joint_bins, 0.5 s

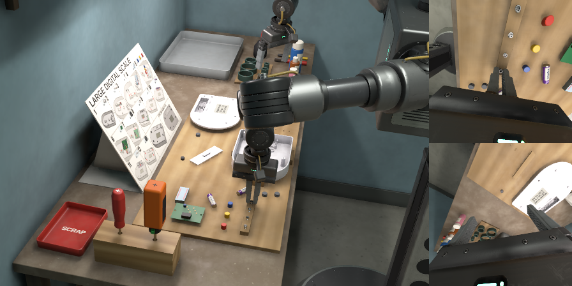R joints 119 38 -122 128 -70 3 -145, 450 -291 199, 11 -9 -99, 64 77 0, 110. L joints 93 37 -122 120 -63 -12 81, 417 263 41, 0 1 -100, 100 1 0, 8. Torso joints 789. Base. Camera 311 1421 936, 16 -83 -53, -98 -21 5

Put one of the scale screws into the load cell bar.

129 128 128 128 128 129 127 255 148 122 132 141 121 144 144 0 126 128 128 128
